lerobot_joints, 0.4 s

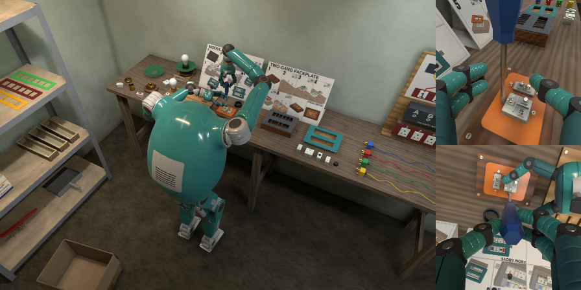R joints 114 25 -66 71 96 -100 -35, 499 61 1039, 0 1 -100, -27 96 1, 15, tips 0 -15 145, 12 17 146, -12 17 146. L joints 31 38 -13 113 82 -52 52, 491 68 914, 37 -87 -33, -92 -39 -1, 49, tips 0 34 145, 12 -32 146, -12 -32 146. Torso joints 449. Base. Camera -874 -666 2171, 59 34 -73, 50 -87 0
{"right_j1.pos": 113.9, "right_j2.pos": 25.0, "right_j3.pos": -66.2, "right_j4.pos": 70.8, "right_j5.pos": 95.5, "right_j6.pos": -99.9, "right_j7.pos": -34.5, "right_grip.pos": 12, "right_thumb_x.pos": 0.0, "right_thumb_y.pos": -15.3, "right_thumb_z.pos": 145.0, "right_index_x.pos": 11.5, "right_index_y.pos": 16.9, "right_index_z.pos": 146.2, "right_middle_x.pos": -11.5, "right_middle_y.pos": 16.5, "right_middle_z.pos": 146.0, "left_j1.pos": 31.4, "left_j2.pos": 37.9, "left_j3.pos": -13.1, "left_j4.pos": 112.9, "left_j5.pos": 81.9, "left_j6.pos": -52.3, "left_j7.pos": 51.6, "left_grip.pos": 39, "left_thumb_x.pos": 0.0, "left_thumb_y.pos": 33.8, "left_thumb_z.pos": 145.3, "left_index_x.pos": 11.5, "left_index_y.pos": -32.5, "left_index_z.pos": 146.4, "left_middle_x.pos": -11.5, "left_middle_y.pos": -32.5, "left_middle_z.pos": 146.4, "t1.pos": 448.6, "forward.pos": 0.0, "left.pos": 0.0, "turn_left.pos": 0.0}

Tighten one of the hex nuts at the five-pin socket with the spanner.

{"right_j1.pos": 114.2, "right_j2.pos": 25.4, "right_j3.pos": -67.4, "right_j4.pos": 71.2, "right_j5.pos": 96.5, "right_j6.pos": -98.9, "right_j7.pos": -13.7, "right_grip.pos": 0, "right_thumb_x.pos": 0.0, "right_thumb_y.pos": -3.8, "right_thumb_z.pos": 140.4, "right_index_x.pos": 11.5, "right_index_y.pos": 6.0, "right_index_z.pos": 142.4, "right_middle_x.pos": -11.5, "right_middle_y.pos": 7.6, "right_middle_z.pos": 143.1, "left_j1.pos": 31.3, "left_j2.pos": 37.8, "left_j3.pos": -13.2, "left_j4.pos": 112.8, "left_j5.pos": 82.0, "left_j6.pos": -52.3, "left_j7.pos": 51.4, "left_grip.pos": 40, "left_thumb_x.pos": 0.0, "left_thumb_y.pos": 34.3, "left_thumb_z.pos": 145.2, "left_index_x.pos": 11.5, "left_index_y.pos": -32.6, "left_index_z.pos": 146.3, "left_middle_x.pos": -11.5, "left_middle_y.pos": -32.6, "left_middle_z.pos": 146.3, "t1.pos": 449.1, "forward.pos": -0.1, "left.pos": -0.2, "turn_left.pos": 0.0}
